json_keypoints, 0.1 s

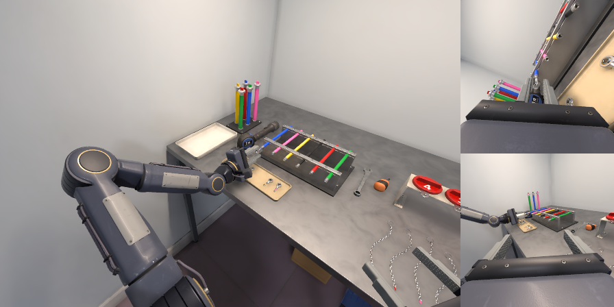R 375 -68 145, 58 81 -7, 81 -58 -3, 110. L 563 373 74, 100 -6 -2, -4 -37 -93, 24. Camera 37 56 547, 60 50 -62, 64 -77 0
{"right": {"points": [305.7, -165.8, 153.7, 322.1, -30.4, 146.9, 427.9, -105.8, 143.4]}, "left": {"points": [443.1, 380.4, 76.3, 562.0, 364.6, 54.0, 563.7, 380.8, 94.5]}}

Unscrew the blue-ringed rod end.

{"right": {"points": [305.5, -166.0, 153.3, 321.9, -30.7, 146.6, 427.7, -106.0, 143.0]}, "left": {"points": [443.3, 380.3, 76.4, 562.7, 372.3, 56.0, 563.4, 373.3, 92.0]}}
